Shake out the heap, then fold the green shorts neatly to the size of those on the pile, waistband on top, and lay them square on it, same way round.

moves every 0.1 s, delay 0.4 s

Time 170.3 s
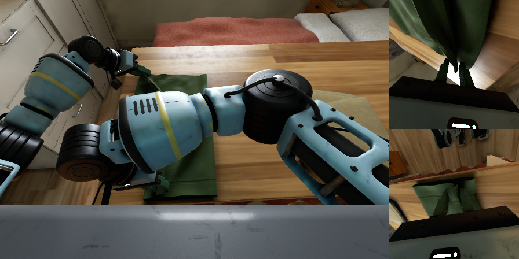C557 R473613272538592495407537495028e527555293 L447611382552573544415548522025e400578283 E500558

R491500500500500507500e502485503 L487500501
R489499500500500509500e504489503 L484499501
R488499500500500510500 L484500500
R488499500500500510500 L484500500500501500500
R488498500499500509500 L485499500501503501500
R488497499499500509500 L485496499502503502500
R488496499500499510500 L485494498502503502500
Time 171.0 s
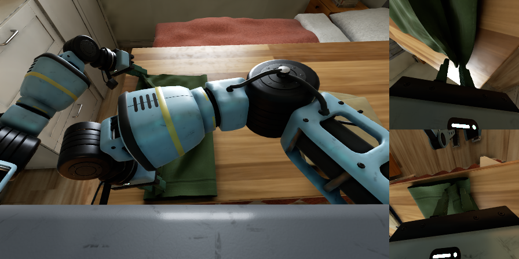C557 R470613272529595494404529496028e529551295 L443612382553573544415548522025e399577283 E500558

R489495499500499510500 L486492498502504502500
R490493500499500509500 L486491498502504502500
R496486506500498506500 L489489495501505502500
R503477511501494503500 L492487492501507503500
R508472514501492501500 L493486490501509504500e489490499
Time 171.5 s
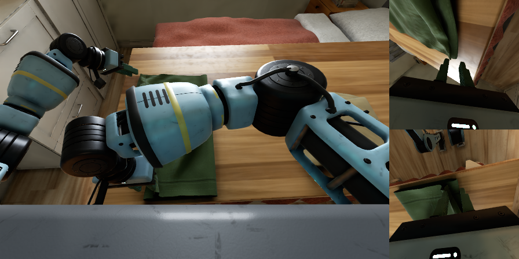C557 R464612272512599494401512495028e532552296 L435610381553573543415546526025e395576282 E500558

R510471516501492501500 L494486490501509504500
R512473517501492501500 L494485489501509504500
R515477518501492502500 L494484489502510504500
R519481520502490502500e523486505 L494485488502511505500
R522483522503487501500 L494485487501511505500
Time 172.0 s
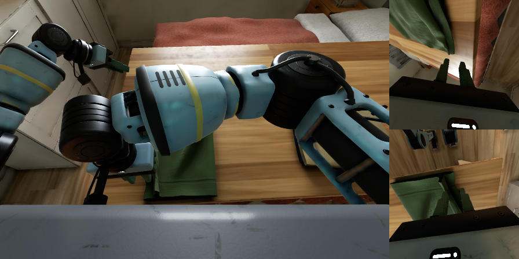C557 R463602275502600495401502488028e537548298 L429604378554575539417541537025e391572281 E500558

R526484523503486501500 L495485487501511505500
R531485524503486502500 L495487486501511505500
R536486526503485502500 L497487486501512505500
R539487527504485502500 L497487485502513506500
R540488527504485502500 L498489485502512506500
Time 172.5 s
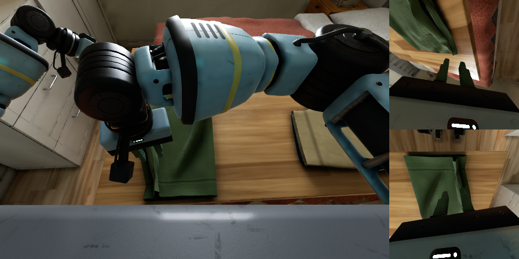C557 R472590286499600499405499470028e548541300 L426596372554578531422533554025e386568280 E500558

R540490527503484501500 L499491485501512506500
R537492525503484501500 L500492485501512507500
R535495524504484502500e537498490 L500493484501512508500
R531497522503484502500e532500490 L500493484501511508500
R527498520502484501500e528500490 L501493484501511508500
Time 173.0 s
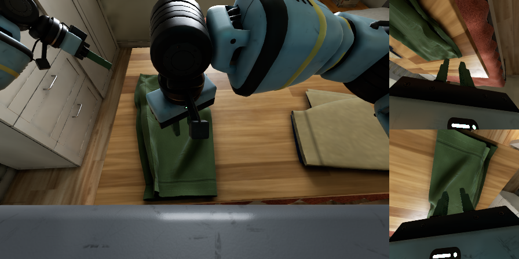C557 R491583300494600505416498445028e570538300 L424589364551583521433523570025e383564279 E500558

R523500519501484500500e520502492 L502494485500511508500
R522500518500484500500 L502494485500511507500
R521501517500484500500 L502495485501511507500
R520499516500484501500 L503494485501511507500
R518499514500484501500 L504495485501511507500
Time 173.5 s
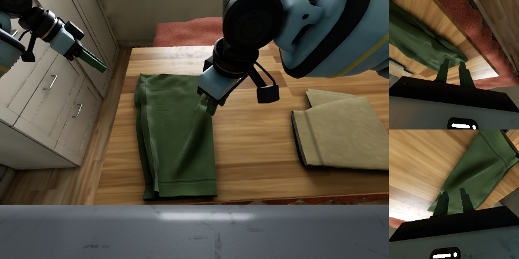C557 R508580313489599508436499423028e590538296 L424585355543590513447513584025e381561279 E500558

R517500513500485500500 L505496486501510507500
R515501512500486500500 L505497486500509507500
R513500512500487500500 L505498487500509506500
R511500510500487500500 L506499488501509506500
R510500509500487501500 L506499488501508506500e497491500
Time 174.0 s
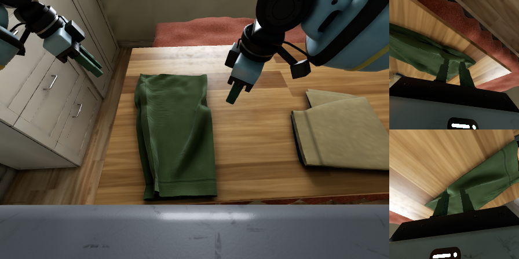C557 R519580322485599505462499408028e598540292 L426582347532594506464506593025e380559278 E500558

R509500508500488501500 L506499489501508505500e496490499
R508500507501490500500 L505499490500507505500e498492500
R504500505501494500500 L503500493500504503500e499495500
R501500502
hold
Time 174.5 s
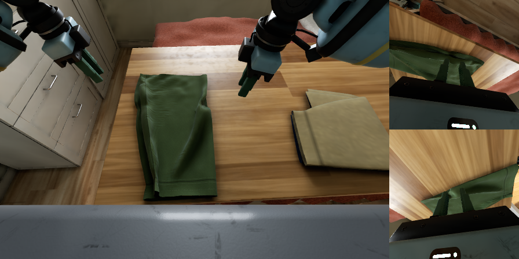C557 R526581328483599501486499401028e601541290 L429581340521598503479501598025e379556278 E500558

hold
L520501492500500500540
L540503483500499500540e508497508
L550507478499498501540e512497511
L549510478499497501540e516502512
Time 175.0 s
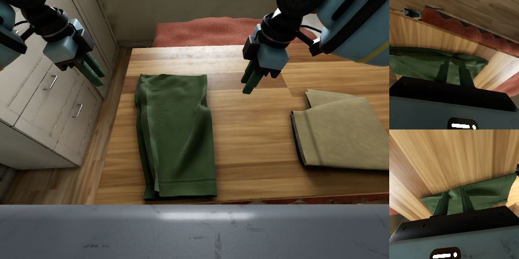C557 R528581330482598501496500400028e602542290 L430581338517599503486500599025e379554278 E500558

L547515478499498500528
L543519480500498500500
L538523481500497501500
L532526484500497501500
L524528487499498500500
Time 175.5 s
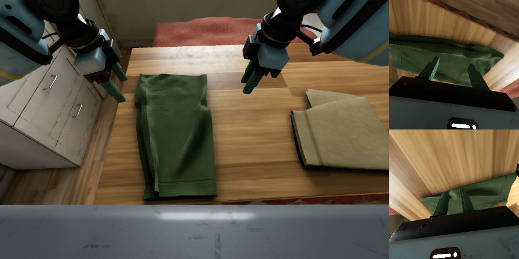C557 R528581330482598501496500400028e602541290 L449583330516599502483500599076e384554283 E500558

L517529490499498500500
L509529494500498500500
L504530497500498500500
L499531499
L495531499
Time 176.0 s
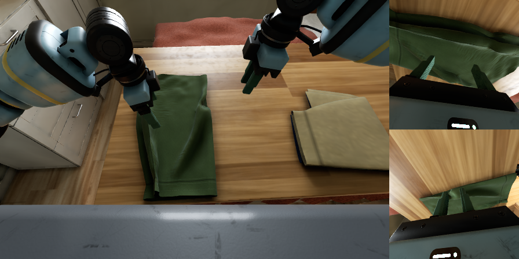C557 R528581330483598501496500400028e602541290 L468596321514599503479500598090e393562287 E500558

L491520498
L488507497
L486501497
L485500497
L484500496e486495493
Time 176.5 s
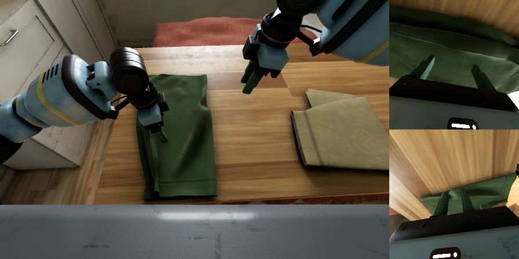C557 R528581330482598501496500400028e602541290 L469613319514599503476501597090e394570284 E500558

L483500496
L482501496
L482501496
L482501496
L482500496
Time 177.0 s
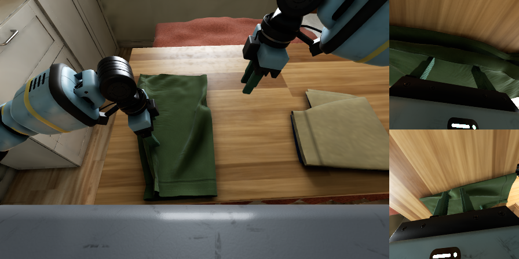C557 R528581330482598501496500400028e602541290 L462614317514599503476501597090e387570280 E500558

L483500496
L484501496
L486501496
L488499497
L490491498
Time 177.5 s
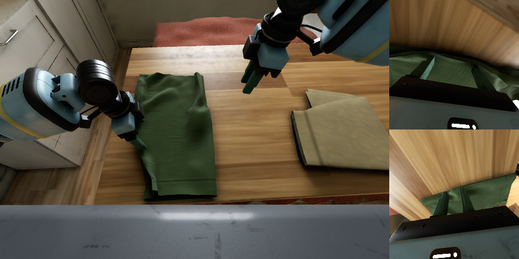C557 R528580330482598501496500400028e602541290 L452615314514599503476501597090e379568274 E500558

L493482498
L494477499
L495478499
L497486499
hold
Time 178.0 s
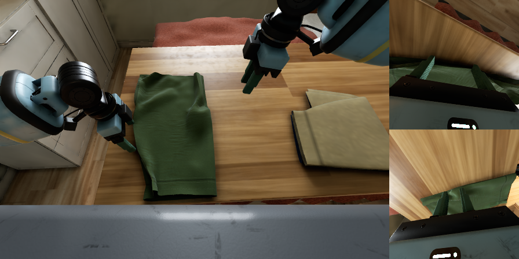C557 R528580330482598501496500400028e602541290 L445613312514599503476501597090e374567269 E500558

hold
hold
L510497491499501500460
L520495482498502500460
L526494476498502501460
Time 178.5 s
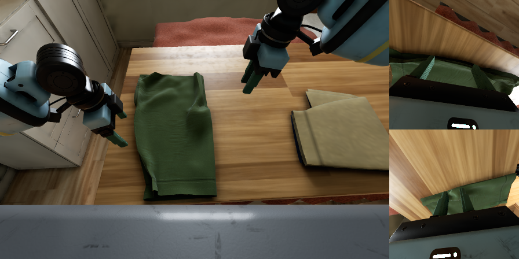C557 R528580330482598501496500400028e602541290 L443605312514599503476501597090e372563269 E500558

L528495474498502500460e513501513
L530496471497502500460
L531497469496503500471
L534499466496503500500
L537502464496503499500
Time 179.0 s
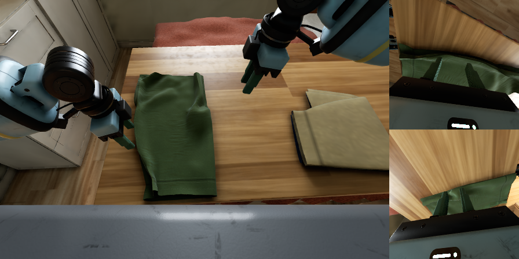C557 R528580330483598501496500400028e602541290 L452603304514599500478503598050e375564272 E500558

L538505464496504499500
L535507465496504499500
L524509473497503500500
L513513482497502500500
L506522489
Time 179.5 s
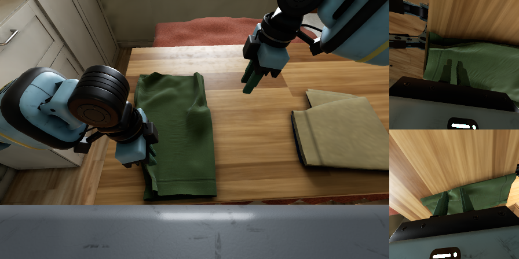C557 R528580330483598501496500400028e602541290 L470603287514599493483509598014e387567281 E500558

R500500500 L501528494499501499500
L495521497
L491508499
L489501499
L487500499
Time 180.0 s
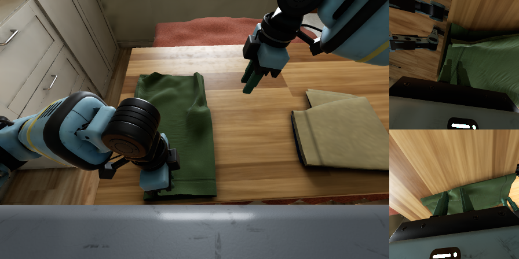C557 R528580330483598501496500400028e602541290 L480611276514598488488514598014e398575284 E500558

L485501499
L484501499
L484501499
L484501498
L485501499
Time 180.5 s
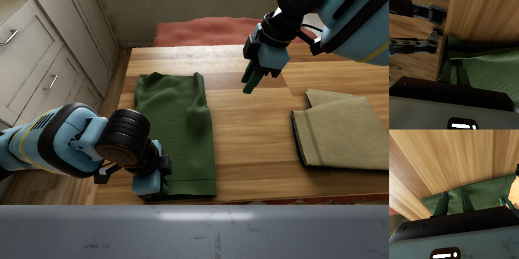C557 R528580330482598501496500400028e602541290 L474614275515598488488514598014e392577279 E500558

L485500499
L485500499
L486501499e486492491
L487501499
L488499500
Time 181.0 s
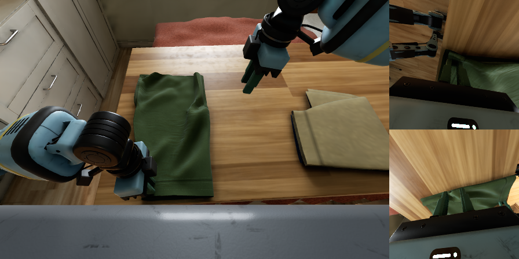C557 R528580330482598501496500400028e602541290 L466615274515598488488514598014e383575274 E500558

L485490507
L480479516501500500500
L475475526503499500500
L473476531505498501500
L472478535506498501500
